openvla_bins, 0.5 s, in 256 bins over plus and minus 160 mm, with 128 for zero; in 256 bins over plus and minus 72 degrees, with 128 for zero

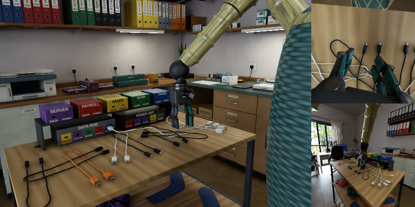R 117 87 1036, 7 99 11, -92 11 -37, 58. Base. Camera 398, -2 -97 -23

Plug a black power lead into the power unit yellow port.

129 148 131 129 127 128 61 128 128 128
